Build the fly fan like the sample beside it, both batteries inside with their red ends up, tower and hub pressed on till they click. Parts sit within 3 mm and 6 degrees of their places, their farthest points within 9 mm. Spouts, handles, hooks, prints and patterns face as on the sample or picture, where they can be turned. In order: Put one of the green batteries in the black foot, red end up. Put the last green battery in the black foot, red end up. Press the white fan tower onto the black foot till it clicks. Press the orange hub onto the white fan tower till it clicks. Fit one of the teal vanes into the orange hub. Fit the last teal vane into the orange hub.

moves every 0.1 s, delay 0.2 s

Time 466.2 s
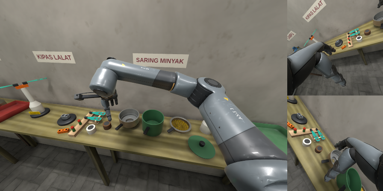C531 R457581348500600500474500597096t517487622i529606624m506607625r482607621e553543323 L373562286500600500526500403096t517513622i529394623m506393625r482393621e377575195

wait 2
Rr501490501
Rr504458495
Rr505437468
Rr504448448
Rr501477454
Rr500496476
hold
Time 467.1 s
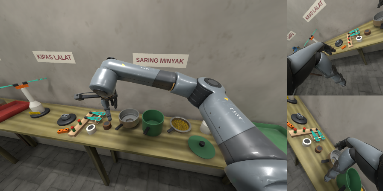C531 R457581348500600500474500597096t517487622i529606624m506607625r487544592e553543323 L373562286500600500526500403096t517513622i529394623m506393625r482393621e377575195

Rr500500497
R500498500 L500498500
R500493500e500493500 L500493500e500493500
R500485500e500485500 L500485500e500485500
R500479500e500480500 L501479499e500480500
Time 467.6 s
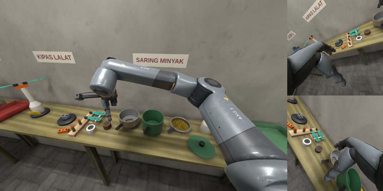C531 R457581348500600500474500597096t517487622i529606624m506607625r487540567e553542323 L373562286500600500526500403096t517513622i529394623m506393625r482393621e377574195

R501475499e500478500 L501475499e499477501
R501475499e500478500 L500475500e499477501
R500477500e500478500 L500477500e500478501
R500478500e500478500 L500479500e500478500
R500479500e500478500 L500480500e500479499
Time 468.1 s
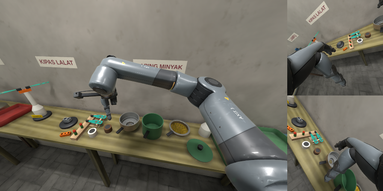C531 R457579348500600500474500597096t517487622i529606624m506607625r487540566e553542323 L373560286500600501526501403096t517513622i529394623m506393625r482393621e377573196

R500480500e500479500 L500480500e500480500
R500480500e500480500 L500479500e500480500
R500480500e500480500 L500480500e500480500
R500481500e500480500 L500481500e500481500
R500481500e500481500 L500481500e500481499
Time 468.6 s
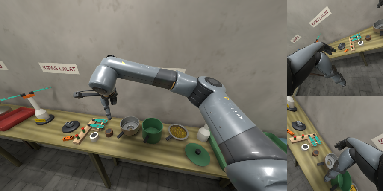C531 R457579348500600500474500597096t517487622i529606624m506607625r487540566e553542323 L373560286500600500526501403096t517513622i529394623m506393625r482393621e377573196

R500484500e500483500 L500484500e501483499
R501489500e501486501 L500489499e502487498
hold
hold
hold
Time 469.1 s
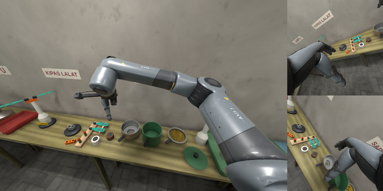C531 R457581348500600500474500597096t517487622i529606624m506607625r487540566e553543323 L373562286500600500526500403096t517513622i529394623m506393625r482393621e377575195

hold
R500499500
L501499500 B500500501
B500500505
B500500514
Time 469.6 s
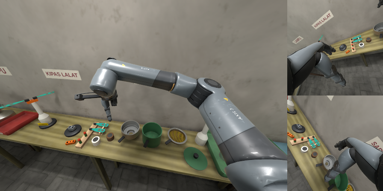C531 R457581348500600500474500597096t517487622i529606623m506607625r487540566e553543323 L373562286500600500526500403096t517513622i529394623m506393625r482393621e377575195

B500500525
R498500499 B500500535
L498500498 B500500542
B500500550
B500500556
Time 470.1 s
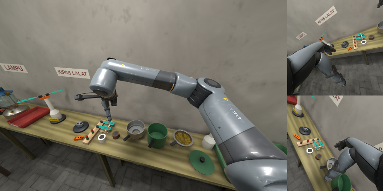C531 R457581348500600500474500597096t517487622i529606623m506607625r487540566e555543322 L373562286500600500526500403096t517513622i529394623m506393625r482393621e377575197

R500499499 L500499499 B500500563
B500500568
L500500498 B500500573
B500500577
B500500580
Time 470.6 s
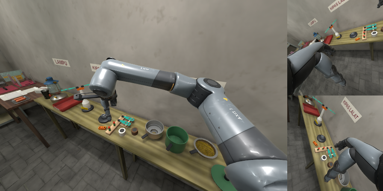C531 R457581348500600500474500597096t517487622i529606623m506607625r487540566e555543322 L373562285500600500526500403096t517513622i529394623m506393625r482393621e377575198

R500500499 B500500581
B500500581
B500500580
B500500578
B500500574
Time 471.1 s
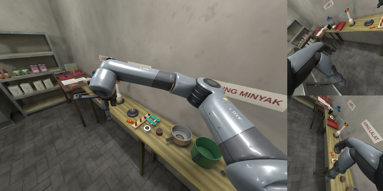C531 R457581348500600500474500597096t517487622i529606623m506607625r487540566e556543322 L373562285500600500526500403096t517513622i529394623m506393625r482393621e377575199

B500500571
B500500566
R501499500 B500500560
L501499501 B500500552
B500500544
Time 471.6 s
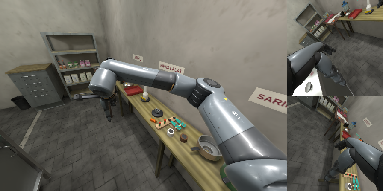C531 R457581348500600500474500597096t517487622i529606623m506607625r487540566e555543322 L373562285500600501526501403096t517513622i529394623m506393625r482393621e377575198

B500500536
R502500501 B500500528
B500500518
L501500501 B500500508
R502500501 L502500502 B503500502
